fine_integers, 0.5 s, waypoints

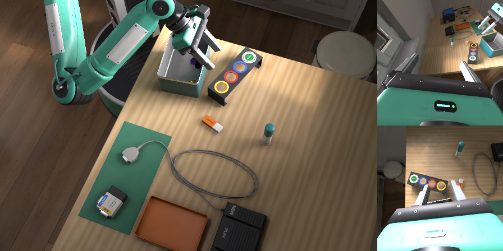R 573 -51 979, 54 36 -76, 65 -75 10, 56. L 568 353 1136, 64 -67 -38, -76 -49 -43, 110. Camera 1146 -440 1973, -39 21 -90, 53 85 -4
57279,-5140,97906,-26197,-10326,-10184,5571,56802,35327,113616,19785,-14778,16368,11000

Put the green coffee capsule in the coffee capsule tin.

56531,9052,90122,-27105,-9653,-7198,5571,56787,35315,113625,19771,-14790,16382,11000
